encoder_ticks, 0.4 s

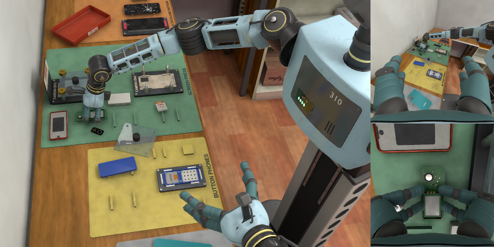R joints 50 51 -58 44 -108 57 -83, 562 -539 6, 26 -9 -96, -30 -95 0, 21, tips 19 -19 107, 19 17 107, -19 24 109, -19 -24 109. L joints 44 38 -17 101 -64 83 -128, 468 98 406, -4 -96 -28, -99 1 13, 112, tips 19 66 131, 19 -66 131, -19 -66 131, -19 66 131. Torso joints 785. Base. Camera 745 418 1087, -33 -55 -76, -88 46 5
2619,2628,1388,2544,814,2692,1101,21,19,-19,107,19,17,107,-19,24,109,-19,-24,109,2546,2479,1858,3198,1321,2993,594,112,19,66,131,19,-66,131,-19,-66,131,-19,66,131,785,0,0,2048

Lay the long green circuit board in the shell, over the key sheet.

2622,2636,1388,2558,813,2700,1108,20,19,-20,107,19,18,106,-19,17,106,-19,-18,106,2546,2479,1858,3198,1321,2993,594,112,19,66,131,19,-66,131,-19,-66,131,-19,66,131,785,0,0,2048
